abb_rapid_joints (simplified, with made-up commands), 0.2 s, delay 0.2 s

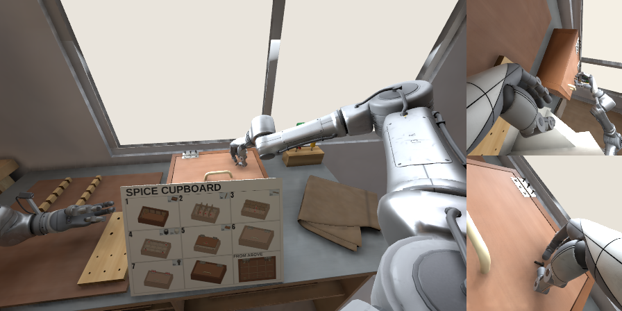R joints 83 76 -103 108 54 -34 63, 695 -338 111, 0 0 -100, 98 20 0, 6, tips 17 35 122, 18 67 124, 7 46 80, -11 43 71. L joints 39 37 -18 71 124 -84 62, 647 158 136, -46 -83 32, -47 54 70, 24, tips 15 -30 134, 26 -70 135, 6 -70 136, -11 -44 71. Torso joints 682. Base. Head -26 35. Camera 135 -39 598, 73 -36 -58, -44 -90 0
T_ROB_R: MoveAbsJ [83.0,75.6,-103.4,107.9,54.1,-34.2,62.5], v10, fine, tool0;
T_ROB_R: g_MoveTo 5.9;
T_ROB_R: Set_thumb [17.0,34.8,122.4];
T_ROB_R: Set_index [18.4,67.2,124.2];
T_ROB_R: Set_middle [7.1,46.5,79.5];
T_ROB_R: Set_ring [-10.7,43.5,71.0];
T_ROB_L: MoveAbsJ [38.8,37.2,-17.6,71.0,124.0,-83.6,61.5], v10, fine, tool0;
T_ROB_L: g_MoveTo 24.3;
T_ROB_L: Set_thumb [15.2,-29.9,133.8];
T_ROB_L: Set_index [26.1,-70.4,135.5];
T_ROB_L: Set_middle [6.5,-70.3,135.6];
T_ROB_L: Set_ring [-10.6,-43.7,71.2];
Set_torso [682.4];
Set_base [0.0,0.0,0.0];
Set_head [-26.0,35.0];

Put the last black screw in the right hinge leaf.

T_ROB_R: MoveAbsJ [82.9,75.5,-103.4,107.8,54.0,-34.2,62.6], v10, fine, tool0;
T_ROB_R: g_MoveTo 0.3;
T_ROB_R: Set_thumb [18.6,43.2,122.5];
T_ROB_R: Set_index [19.4,57.3,124.3];
T_ROB_R: Set_middle [6.8,46.5,78.8];
T_ROB_R: Set_ring [-10.8,43.6,70.3];
T_ROB_L: g_MoveTo 24.2;
T_ROB_L: Set_thumb [14.9,-30.1,133.8];
T_ROB_L: Set_ring [-10.6,-43.7,71.3];
Set_base [0.0,-0.2,0.0];
